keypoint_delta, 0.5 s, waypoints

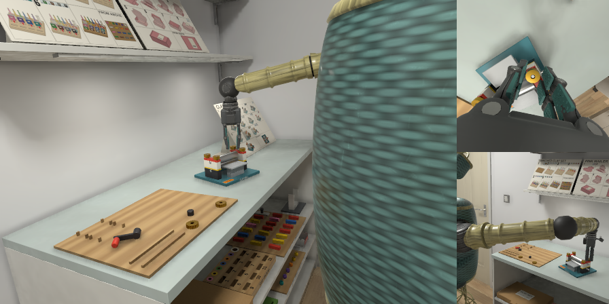R -1 278 1257, -1 100 1, 100 1 -4, 31. Base. Camera 395, -2 24 97, 100 7 0

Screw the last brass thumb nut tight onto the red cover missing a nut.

R499500501523500454478499542 B500500500
